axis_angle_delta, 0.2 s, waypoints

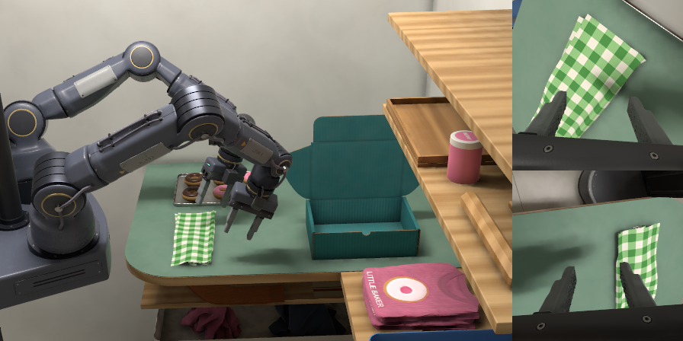R 477 -184 88, -33 24 -92, -84 37 40, 50. L 489 16 73, -40 8 -91, 92 9 -39, 70. Base. Camera -147 -1585 1000, 39 81 -44, 90 -44 -2

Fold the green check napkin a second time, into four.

right position: 5.4 -4.9 3.0; rotation: -0.02 -0.99 -0.10 16.0
left position: -3.1 -1.8 0.5; rotation: 0.14 -0.36 0.92 25.6
base: 0.0 0.0 0.0
